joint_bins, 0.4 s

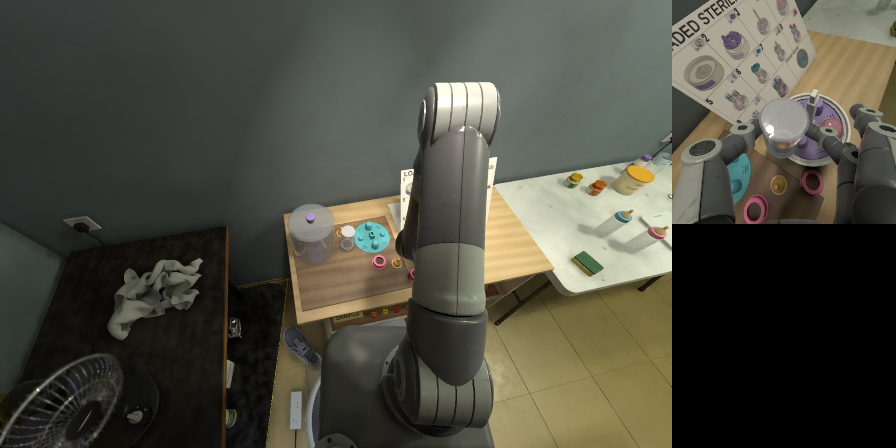R joints 3 49 -6 134 41 -57 127, 557 -181 210, 59 -46 -66, -72 -67 -18, 52, tips 0 -39 175, 30 94 177, 0 35 178, -30 97 176. Torso joints 956. Camera 12 157 1034, 57 1 -82, 1 -100 0

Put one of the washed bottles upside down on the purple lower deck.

109 138 115 127 156 114 103 61 128 128 128 128 128 128 128 128 128 128 128 128 128
